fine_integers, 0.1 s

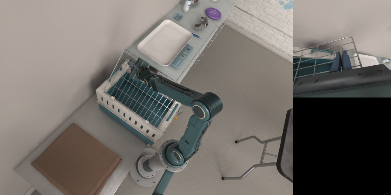R 495 -215 505, 80 -40 -45, 1 -74 67, 8. Camera 193 289 1219, 13 -47 -87, -81 -56 17
49512,-21516,50491,21960,4333,10818,789

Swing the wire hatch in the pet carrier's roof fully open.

49403,-16697,53314,20642,5085,10191,46
